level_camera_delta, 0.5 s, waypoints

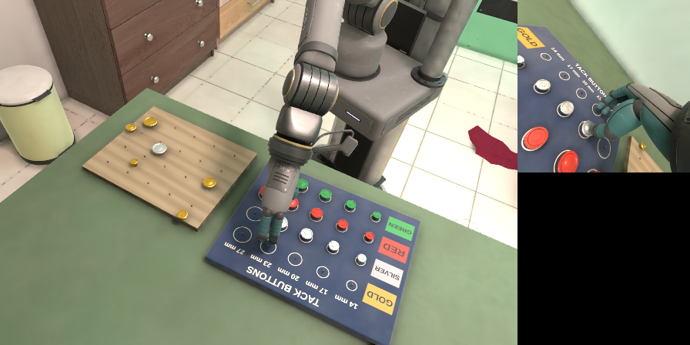R 64 517 338, -1 100 -3, -41 -3 -91, 28, tips 12 20 104, 20 60 106, 6 60 106. Base. Camera 553, 6 75 65, 100 -7 0

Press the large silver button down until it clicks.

R495480505500500501509t501494502i500503500m500503500 B500500500
